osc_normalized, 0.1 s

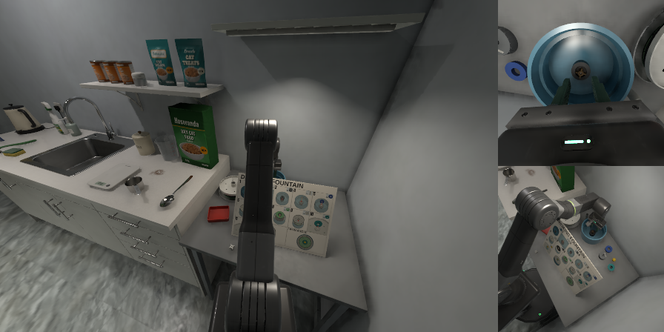R 712 -86 95, 0 0 -100, -1 100 0, 40. Base. Camera -79 4 720, 82 4 -57, 5 -100 0

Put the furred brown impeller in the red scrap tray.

[-0.001, -0.004, -0.034, 0.002, -0.013, 0.094, 0.28, 0.000, 0.000, 0.000]
